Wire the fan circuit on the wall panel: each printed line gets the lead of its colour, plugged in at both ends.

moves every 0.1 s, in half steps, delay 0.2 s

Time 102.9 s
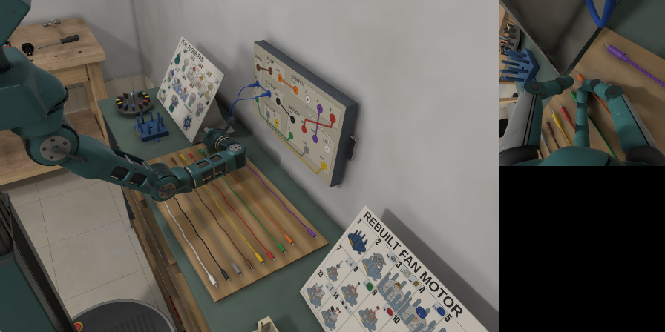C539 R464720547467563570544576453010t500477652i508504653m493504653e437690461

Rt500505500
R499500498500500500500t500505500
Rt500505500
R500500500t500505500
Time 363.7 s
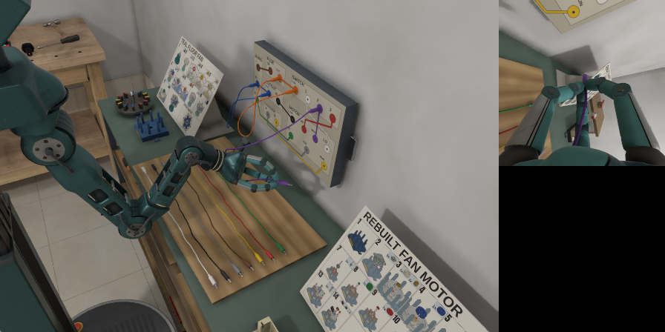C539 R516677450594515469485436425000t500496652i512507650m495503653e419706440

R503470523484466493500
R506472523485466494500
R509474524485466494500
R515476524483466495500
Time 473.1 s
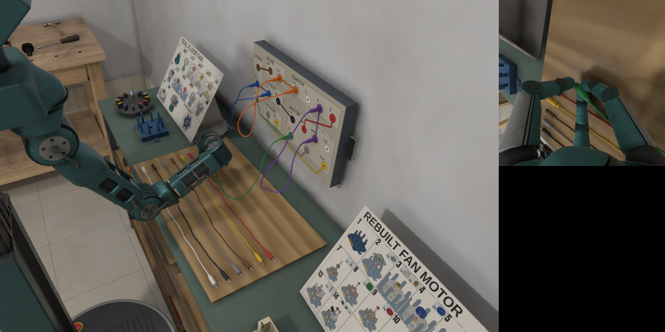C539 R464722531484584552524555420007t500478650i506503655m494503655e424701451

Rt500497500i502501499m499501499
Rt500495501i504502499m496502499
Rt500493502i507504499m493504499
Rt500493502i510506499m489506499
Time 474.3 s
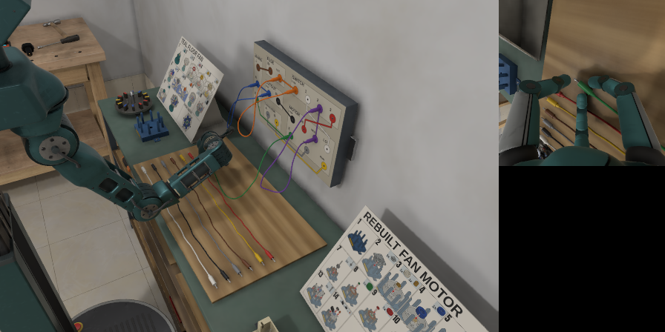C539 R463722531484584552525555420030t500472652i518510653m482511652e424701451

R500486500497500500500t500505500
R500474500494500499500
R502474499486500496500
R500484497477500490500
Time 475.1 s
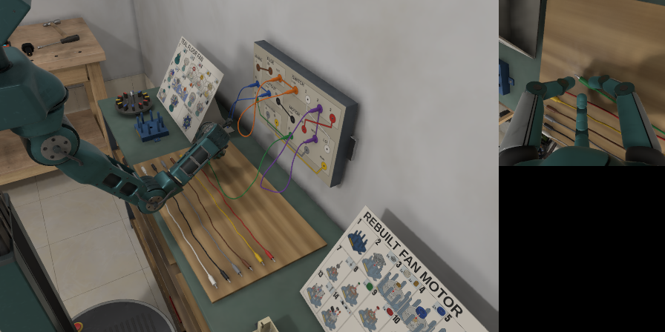C539 R464717530489593536527537411026t500479652i518511653m482511652e427698456

R500492497467500488500
R500494497471500490500
R502494499478500492500
R500496500485500494500
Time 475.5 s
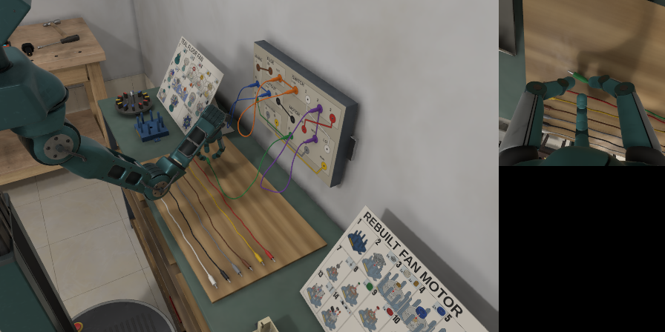C539 R464715528496599511529512405026t500479652i518511653m482511652e429693465

hold
hold
hold
Rt500482500i495497499m504497500
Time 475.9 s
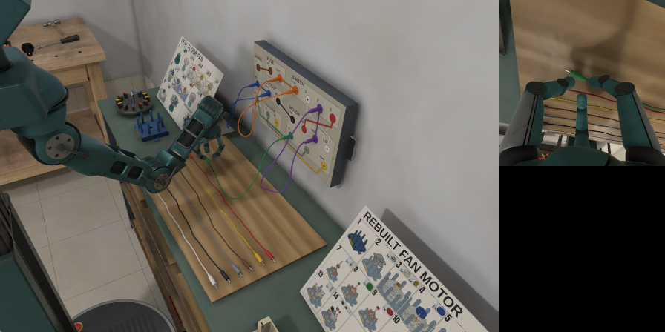C539 R464715528499600502529502404026t500479652i518511653m482511652e429690469

hold
Rt500484500i496498500
Rt500494500
hold
hold
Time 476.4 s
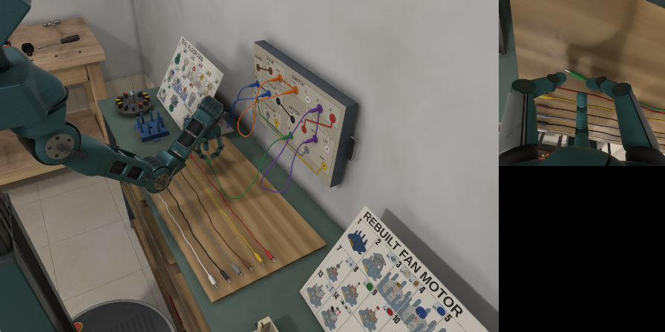C539 R464715528499600502529502404031t500462652i514508652m485508652e429690469

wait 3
R500510500500498500500
R500520500
R500526500498496501500
R500524500
R500524500
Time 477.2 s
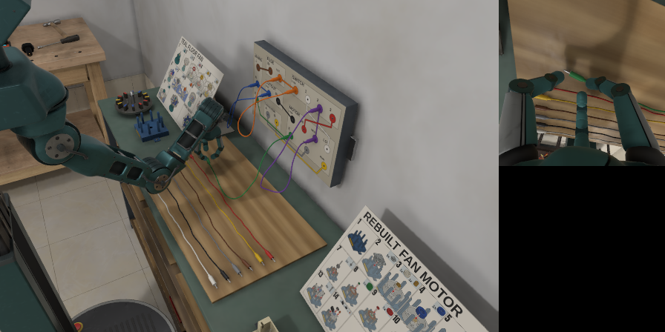C539 R464717528499600502530502405032t500460652i514508653m486508652e429691469

R499522498
R499518498
R500512500
hold
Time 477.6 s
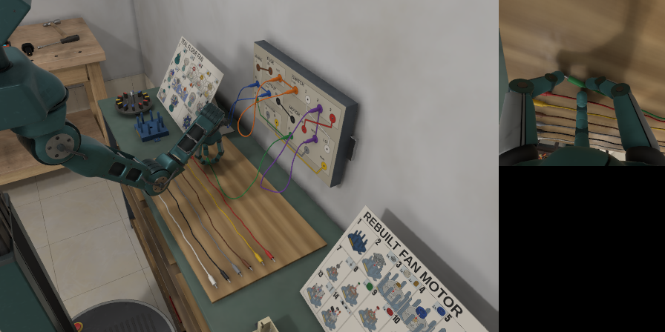C539 R464722528499600501531502405032t500460652i514508653m486508652e428692468

R500504500
hold
Rt500501500
hold
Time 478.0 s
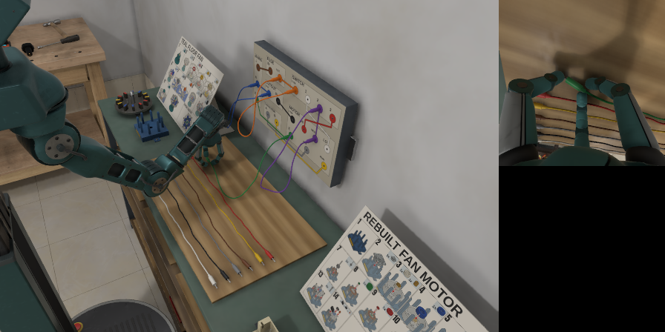C539 R464723528499600502531502405032t500459652i514508652m486508652e428692467

Ri501501500
hold
Rt500501499i501501501
hold
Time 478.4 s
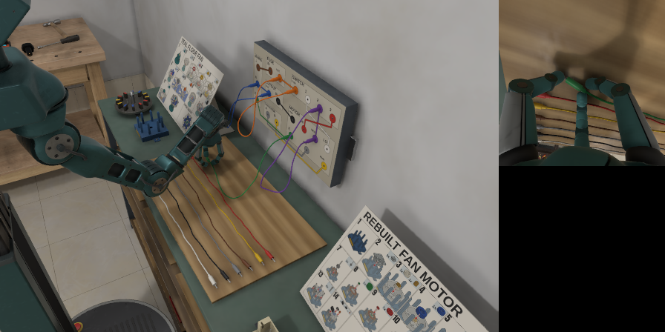C539 R464723528499600502531502405032t500460652i514508652m486508652e428692467

hold
Rt500501500
Rt500500501i502501502
Rt500500502
Ri501500502m502499500
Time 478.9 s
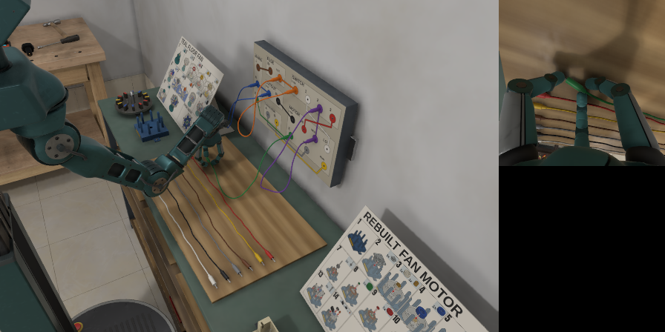C539 R464723528499600502531502405031t500460652i513508653m486508652e428692467

Rt500499501i492495500m507496500
hold
Rt500498499i492495500
Rt500499498i490494498
Rt500500497i489494496m503498499
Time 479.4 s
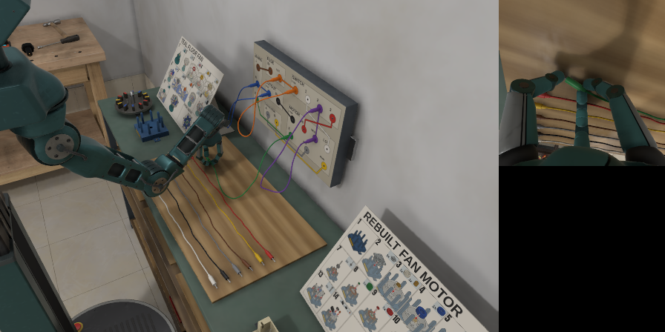C539 R465723528499600502531502405025t500459653i509505654m491505653e428692467

Rt500500499i489494494m504498499
Rt500501501i497498496m502499500
Rt500503502i502501498
Rt500504502i503502499m501500499
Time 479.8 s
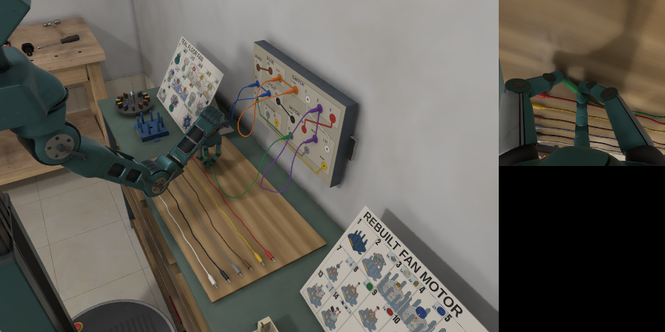C539 R464723528499600502531502405019t500458651i502501652m492504653e428692467

Rt500505502i503502500
Rt500506501i502501501
Rt500504499
Rt500502498m503498499
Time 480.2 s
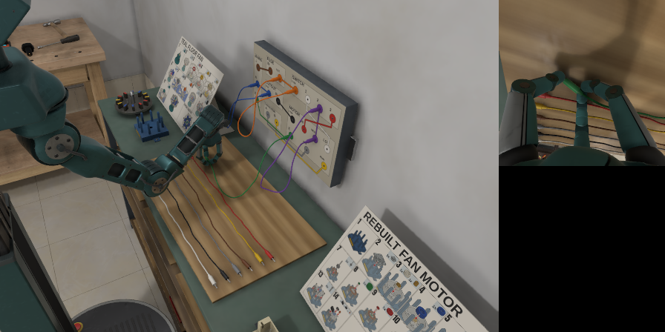C539 R464723528499600502531502405021t500461654i507504652m491505653e428692467

R500504497507500502500t500500496m504498499
R500500497519500508500t500499495m505497498
R500500497522500508500t500497496m505497498
Rt500497499
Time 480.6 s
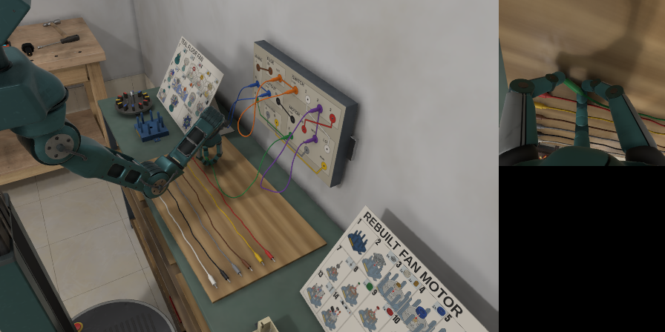C539 R464723528498600506531507405021t500461651i508504653m493504653e428693466

Rt500498503m501500500
Rt500500504m499500500
R500500500
Ri499499500
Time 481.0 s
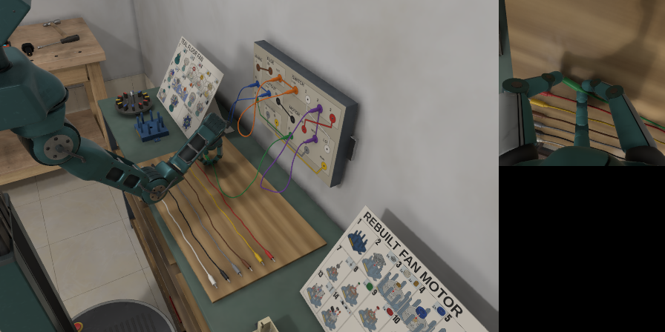C539 R464723528495599514531515406022t500458651i508504653m494504652e427695463

Rt500501500i498499500
R500500500507500502500t500505500i496498500m503498500
R500500497521500506500
R502498496530500512500t500505500
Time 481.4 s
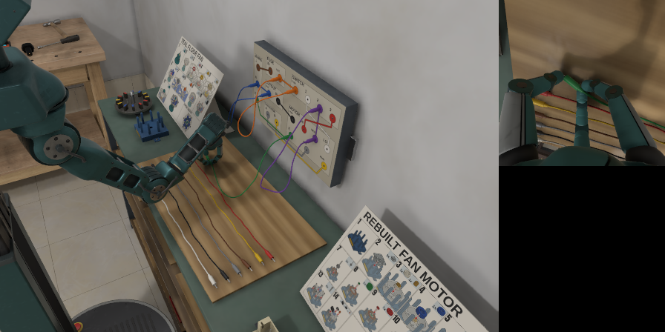C539 R464723528495599514531515406022t500459653i507504653m493504653e427695463

R500498497534500514500t500503499i496498497m504498497
R502498499536500512500t500507498i491495494m509495494
R500498497536500512500t500511497i486492491m513492491
R500498497534500514500t500511497i486492491m514492491
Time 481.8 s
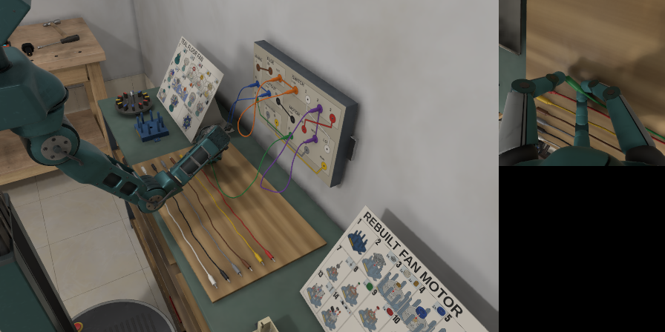C539 R464722528488593535529537412017t500462653i505503653m495503653e427698457

R502500499534500514500t500508498i485491491m515491491
R502500499533500512500t500505499i484491491m516491491
R502500499533500512500t500499503i495497500m504497500
R500500497534500514500t500499503m505497499
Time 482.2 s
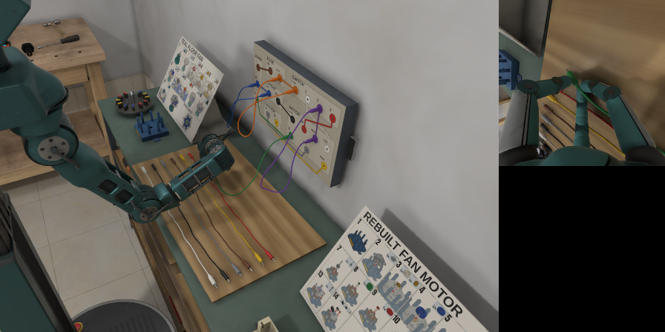C539 R464722528480580557525560424010t500473650i505503653m495503653e425702450

R499500498536500512500t500500502
R500502500528500509500t500504500
Rt500505500m505497498
Rt500505500
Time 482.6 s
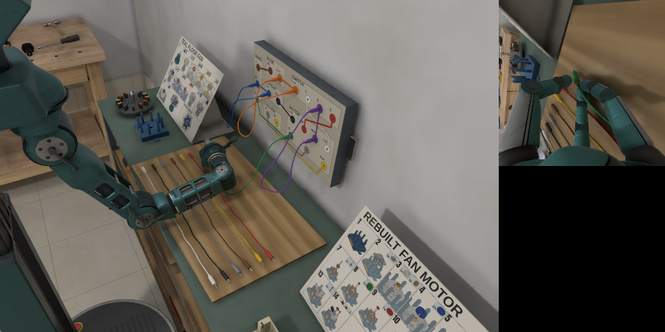C539 R464721529475561575519579442009t500473652i505503655m495503655e423703446

R500498500500500500500t500505500
Rt500505500
R500500500t500505500
Rt500505500
